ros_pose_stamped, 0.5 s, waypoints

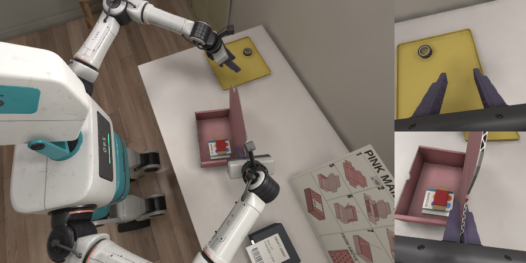R 568 -60 108, 6 61 -79, 99 -10 0, 2. L 658 328 87, 57 5 -82, 9 -100 0, 55. Base. Camera 401 -265 863, 4 38 -93, 98 -20 -4
right_pose: {position: {x: 0.5675, y: -0.0601, z: 0.1082}, orientation: {x: -0.702, y: -0.634, z: -0.241, w: 0.219}}
right_gripper: {position: 0.0024}
left_pose: {position: {x: 0.6576, y: 0.3280, z: 0.0869}, orientation: {x: -0.952, y: -0.042, z: -0.302, w: 0.012}}
left_gripper: {position: 0.0547}
base: {forward: 0.0000, left: 0.0000, turn_left: 0.000}

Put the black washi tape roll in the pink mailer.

right_pose: {position: {x: 0.5675, y: -0.0601, z: 0.1084}, orientation: {x: -0.702, y: -0.634, z: -0.241, w: 0.219}}
right_gripper: {position: 0.0000}
left_pose: {position: {x: 0.7381, y: 0.4172, z: 0.0651}, orientation: {x: -0.955, y: -0.069, z: -0.289, w: 0.023}}
